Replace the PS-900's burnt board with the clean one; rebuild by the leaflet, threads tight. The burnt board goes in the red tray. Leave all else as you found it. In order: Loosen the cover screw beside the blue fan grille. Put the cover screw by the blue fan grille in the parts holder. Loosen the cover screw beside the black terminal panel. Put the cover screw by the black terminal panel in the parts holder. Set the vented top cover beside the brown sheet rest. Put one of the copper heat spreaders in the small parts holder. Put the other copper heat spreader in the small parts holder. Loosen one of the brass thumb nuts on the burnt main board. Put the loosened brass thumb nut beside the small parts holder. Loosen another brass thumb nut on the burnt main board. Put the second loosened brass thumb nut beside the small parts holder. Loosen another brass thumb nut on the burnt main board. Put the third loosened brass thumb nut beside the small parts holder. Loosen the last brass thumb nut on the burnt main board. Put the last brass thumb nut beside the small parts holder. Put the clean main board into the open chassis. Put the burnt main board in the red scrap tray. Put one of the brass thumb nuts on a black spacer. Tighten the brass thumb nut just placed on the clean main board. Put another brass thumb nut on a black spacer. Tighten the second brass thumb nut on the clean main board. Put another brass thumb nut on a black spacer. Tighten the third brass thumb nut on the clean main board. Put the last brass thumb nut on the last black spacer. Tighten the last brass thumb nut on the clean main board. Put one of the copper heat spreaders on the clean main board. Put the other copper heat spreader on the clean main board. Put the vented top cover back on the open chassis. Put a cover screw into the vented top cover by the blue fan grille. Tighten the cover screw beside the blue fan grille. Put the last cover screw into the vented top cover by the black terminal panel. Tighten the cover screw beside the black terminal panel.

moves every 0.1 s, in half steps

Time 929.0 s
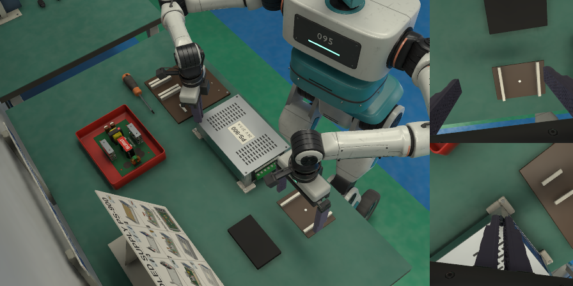C555 R464803487500600500529500596008e448750559 L532782396500600500443500582128e606717403

R497500504501616502500
R497500504500618500500
R497500504500618500500
R499500503503618501500
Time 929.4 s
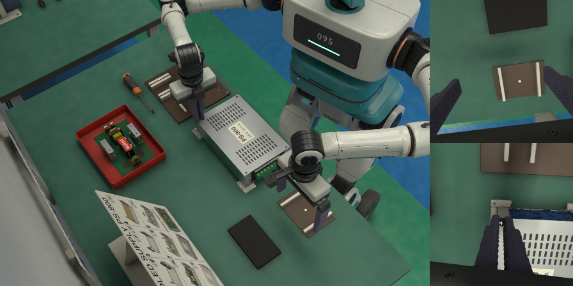C555 R464803487500600499592500539008e448751559 L532782395500600500443500582128e606717403

R499500503503618501500
R499500503500616500500e500496500
R499500503500616500500
R499500503502618499500
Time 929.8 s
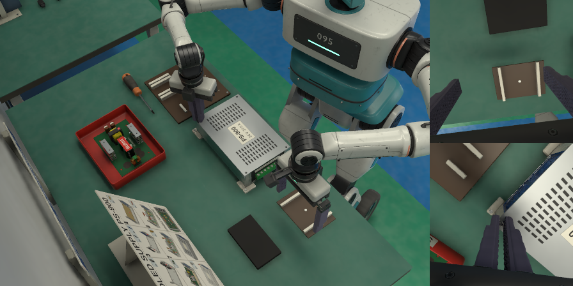C555 R464803487500600499589500454008e448751559 L532782396500600500443500582128e606717403

R498498501502618499500
R498498501500616500500
R498498501501616502500
R498498501501616502500
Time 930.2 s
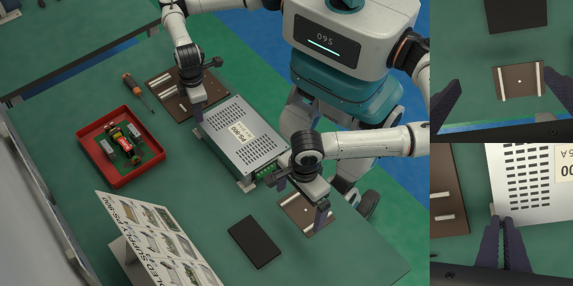C555 R464803487500600500522500402008e448752559 L532782396500600500443500582128e606717403

R498498501500616500500
R498498501500616500500
R498498501500616500500
R498498501500616500500e500496500
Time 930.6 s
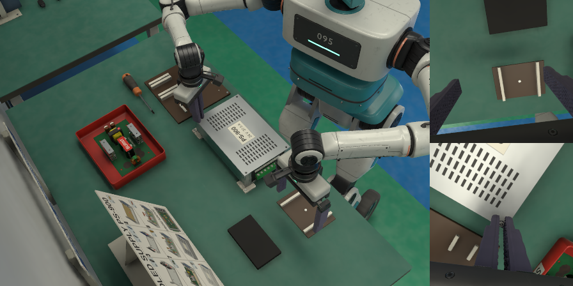C555 R464803487500600499439500421008e449753559 L532782396500600500443500582128e606717403

R498498501500600500510
R498498501500518500507
R498498501503430501500
R498498501503388501500
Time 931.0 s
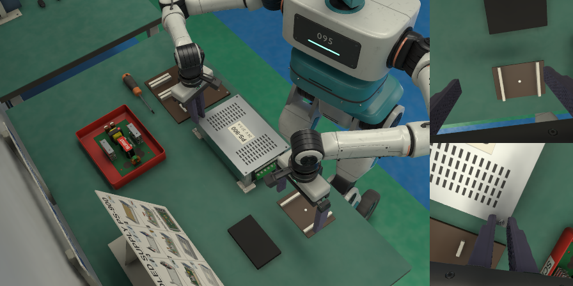C555 R464803487500600500443500418015e449753558 L532782396500600500443500582128e606717403

R500498500500378500500
R500500500500380500500
R500500500500380500500
R500500500500380500500
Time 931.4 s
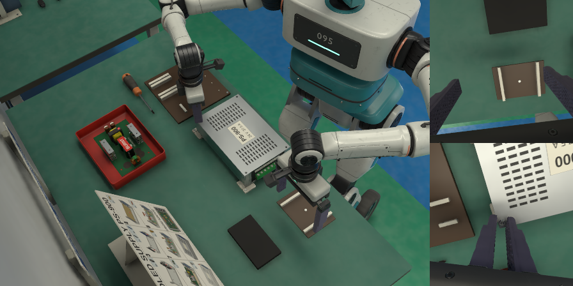C555 R464803487500600500530500405015e448752558 L532782396500600500443500582128e606717403

R500500500500382500500
R502500499500382500500
R502500499500380500500
R500500500500380500500e498490505
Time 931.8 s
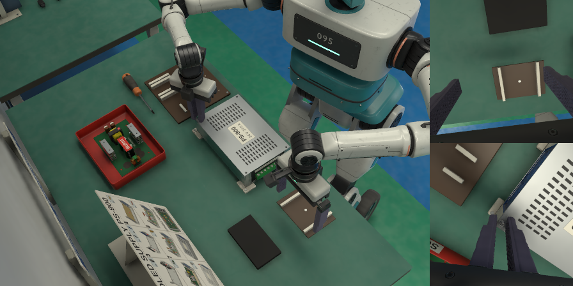C555 R464803487500600500589500454015e448752558 L532782396500600500443500582128e606717403

R500500500500382500500
R500500500500382500500
R500500500500380500500
R500500500500380500500
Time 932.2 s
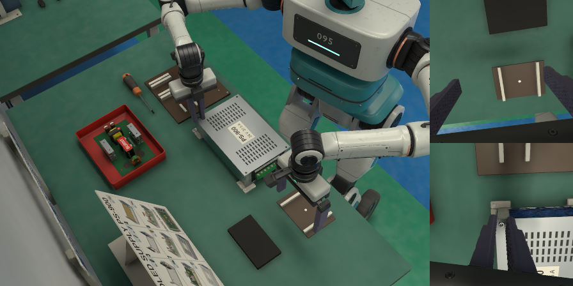C555 R464803487500600500591500541015e448750559 L532782396500600500443500582128e606717403

R500500500500380500500
R500500500502382499500
R500500500502382499500
R500500500500380500500
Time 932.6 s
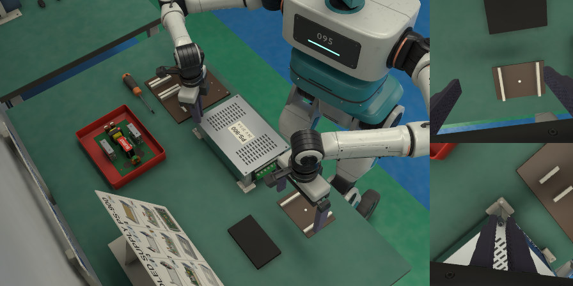C555 R464803487500600500525500597015e448750559 L532782396500600500443500582128e606717403

R500500500500380500500
R500500500500382500500e499494503
R500500500500382500500
R500500500500380500500
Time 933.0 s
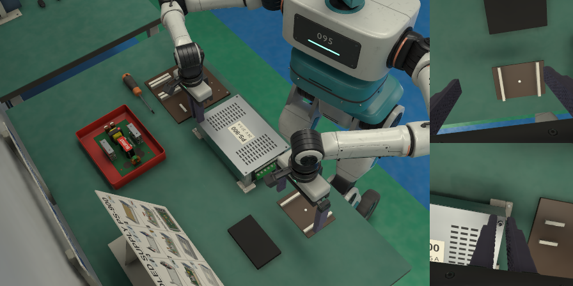C555 R464803487500600500440500580015e448749559 L532782396500600500443500582128e606717403

R500500500500380500500
R500500500500382500500
R500500500500390500485
R500500500500430500500
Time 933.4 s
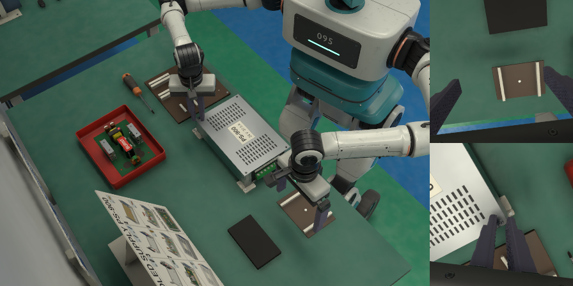C555 R464803487500600500400500498013e448749559 L532782396500600500443500582128e606717403

R500500500500474500500
hold
hold
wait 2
R497500499501550502500
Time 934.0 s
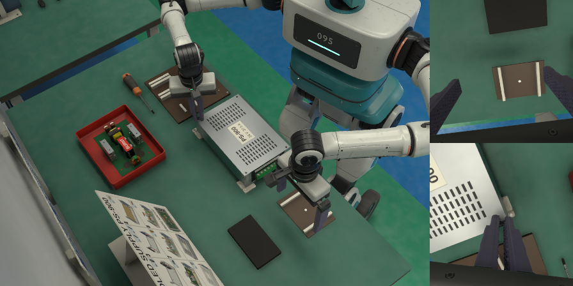C555 R464803487501600500400501493008e448749559 L532782396500600500443500582128e606717403

R497500499501600502500e499496498
R497500499501620502500
R497500499500622500500
R497500499498620501500
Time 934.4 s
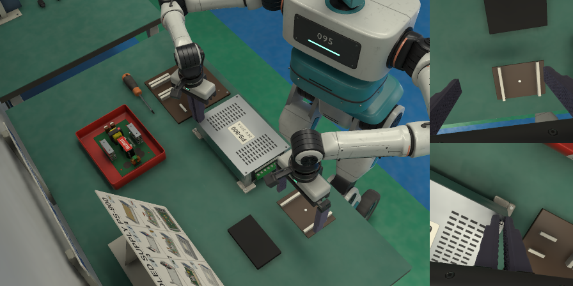C555 R464803487501600500426500567008e448749559 L532782396500600500443500582128e606717403

R496500500499620503500
R496500500501622502500
R496500502500622500500
R496500502500622500500
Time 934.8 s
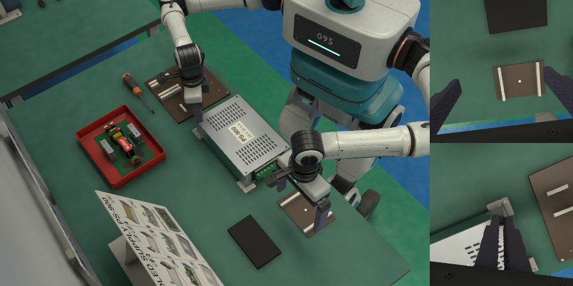C555 R464803487500600500495500600008e448750559 L532782396500600500443500582128e606717403

R496500502501622502500e499496503
R496500502501622502500
R496498502501622502500
R496498502501622502500
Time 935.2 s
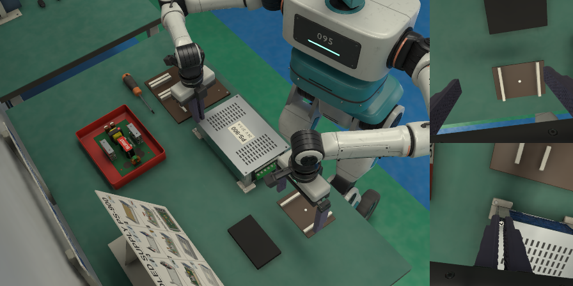C555 R464803487500600500582500557008e448750559 L532782395500600500443500582128e606717403

R497498504500622500500
R497498504500620500500
R497498504501620502500
R497498504503622501500
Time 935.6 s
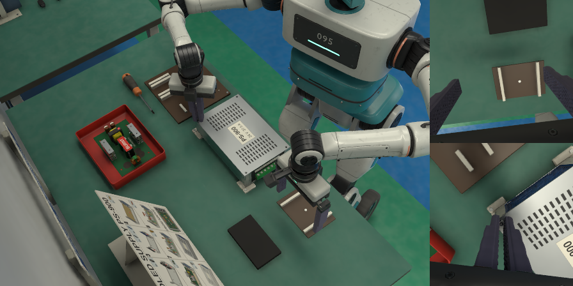C555 R464803487500600499598499482008e448751559 L532782395500600500443500582128e606717403

R499498503502622499500
R499498503500622500500e500496500
R499498503501622502500
R499498503502620499500
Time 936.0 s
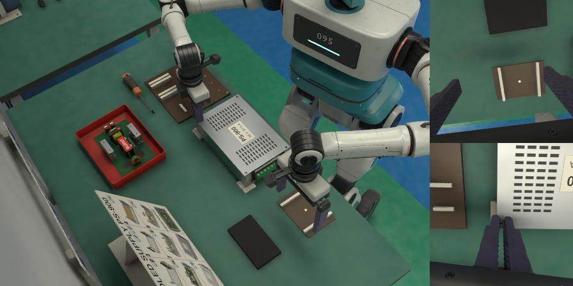C555 R464803487500600499536499407008e448751559 L532782396500600500443500582128e606717403

R499498503502618499500
R499498503500618500500
R499498503501620502500
R500498500501620502500
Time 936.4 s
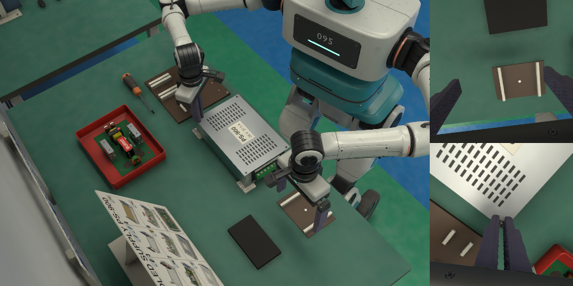C555 R464803487500600499449500414008e449753559 L532782396500600500443500582128e606717403

R500498500500602500510
R500498500500520500507
R498498501502430499500e498490501
R498498501502388499500
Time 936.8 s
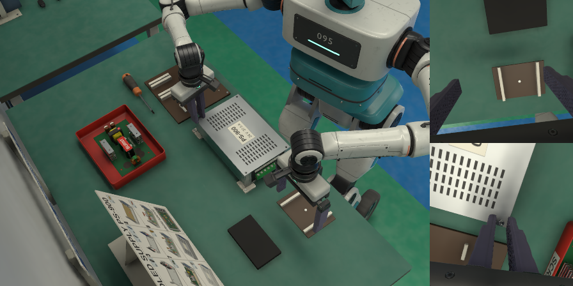C555 R464803487500600500435500424015e449752558 L532782396500600500443500582128e606717403

R500500500500382500500
R502502499500380500500
R500500500500380500500
R500500500500382500500
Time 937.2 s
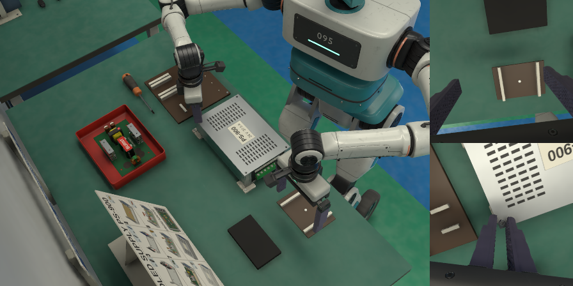C555 R464803487500600500520500402015e448752558 L532782396500600500443500582128e606717403

R500500500500382500500
R500500500500380500500
R502500499499380498500
R500500500499380498500
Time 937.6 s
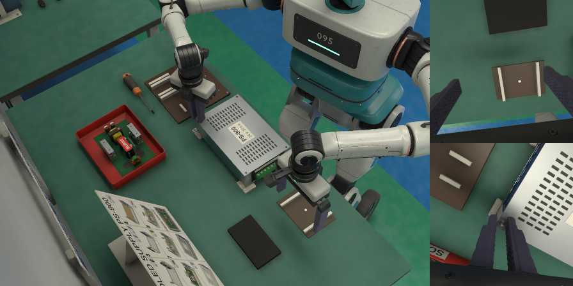C555 R464803487500600500589500454015e448751558 L532782396500600500443500582128e606717403

R500500500500382500500
R500500500500382500500
R500500500500380500500e498488501
R500500500500380500500
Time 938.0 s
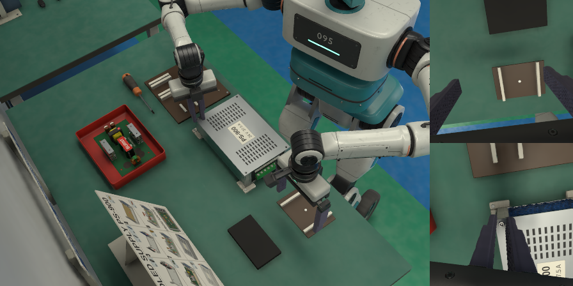C555 R464803487500600500591500541015e448750559 L532782396500600500443500582128e606717403

R500498500500382500500
R500500500500382500500
R500500500500380500500
R500500500500380500500
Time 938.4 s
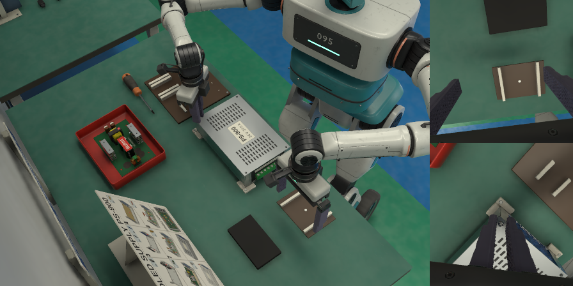C555 R464803487500600500536500593015e448750559 L532782396500600500443500582128e606717403

R500500500500382500500
R500500500500382500500
R500500500502380499500
R500500500502380499500
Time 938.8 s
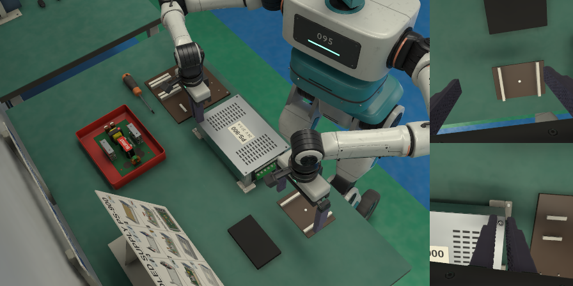C555 R464803487500600500440500580015e448750559 L532782396500600500443500582128e606717403

R500500500500382500500
R500500500500382500500
R500500500500388500485e499494503
R500500500500430500500
